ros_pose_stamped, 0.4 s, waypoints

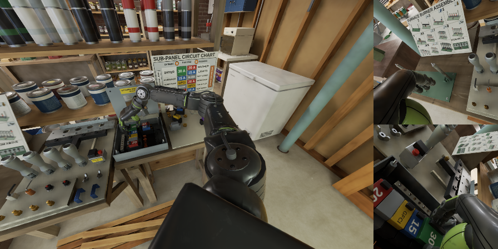R 566 -379 914, 15 -13 -98, 67 74 1, 34, tips 15 23 124, 24 72 125, 6 72 125, -10 43 56, -22 42 51. L 574 137 1146, 0 0 -100, -100 0 0, 96, tips 15 12 123, 21 -106 124, 4 -106 125, -13 -107 122, -28 -104 102. Base. Head -61 40. Camera 65 -76 1356, 37 -67 -64, -88 -48 0
right_pose: {position: {x: 0.5659, y: -0.3787, z: 0.9137}, orientation: {x: 0.359, y: 0.928, z: -0.032, w: 0.093}}
right_gripper: {position: 0.0340}
right_thumb: {thumb_x: 0.0149, thumb_y: 0.0230, thumb_z: 0.1242}
right_index: {index_x: 0.0236, index_y: 0.0720, index_z: 0.1253}
right_middle: {middle_x: 0.0061, middle_y: 0.0720, middle_z: 0.1253}
right_ring: {ring_x: -0.0102, ring_y: 0.0432, ring_z: 0.0557}
right_little: {little_x: -0.0222, little_y: 0.0421, little_z: 0.0510}
left_pose: {position: {x: 0.5740, y: 0.1373, z: 1.1456}, orientation: {x: 0.708, y: -0.707, z: -0.001, w: 0.001}}
left_gripper: {position: 0.0960}
left_thumb: {thumb_x: 0.0150, thumb_y: 0.0120, thumb_z: 0.1231}
left_index: {index_x: 0.0211, index_y: -0.1056, index_z: 0.1242}
left_middle: {middle_x: 0.0040, middle_y: -0.1062, middle_z: 0.1253}
left_ring: {ring_x: -0.0126, ring_y: -0.1069, ring_z: 0.1215}
left_little: {little_x: -0.0282, little_y: -0.1044, little_z: 0.1022}
base: {forward: 0.0000, left: 0.0000, turn_left: 0.000}
head: {pan: -1.066, tilt: 0.697}

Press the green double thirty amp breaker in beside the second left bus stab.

right_pose: {position: {x: 0.5656, y: -0.3787, z: 0.9035}, orientation: {x: 0.359, y: 0.928, z: -0.032, w: 0.093}}
right_gripper: {position: 0.0194}
right_thumb: {thumb_x: 0.0181, thumb_y: 0.0540, thumb_z: 0.1138}
right_index: {index_x: 0.0222, index_y: 0.0560, index_z: 0.1213}
right_middle: {middle_x: 0.0052, middle_y: 0.0559, middle_z: 0.1191}
right_ring: {ring_x: -0.0103, ring_y: 0.0435, ring_z: 0.0555}
right_little: {little_x: -0.0218, little_y: 0.0421, little_z: 0.0512}
left_pose: {position: {x: 0.5734, y: 0.1377, z: 1.1458}, orientation: {x: 0.708, y: -0.707, z: -0.001, w: 0.001}}
base: {forward: 0.0001, left: -0.0001, turn_left: 0.000}
